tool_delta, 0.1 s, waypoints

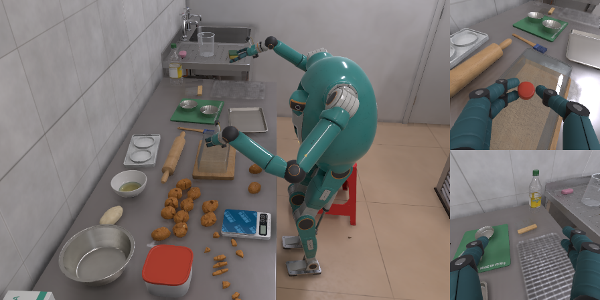R 61 808 2163, -83 47 30, 35 1 94, 122, tips 0 -70 146, 12 69 147, -12 69 147. L -55 965 1487, -31 61 73, 92 -1 40, 26, tips 0 26 145, 12 -17 147, -12 -16 146. Base. Camera 1078, 0 56 83, 100 1 0

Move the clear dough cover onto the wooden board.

R500500500500500500499t500500499i500500500m500500500 L500500500500500500523t500509500i500485500m500482500
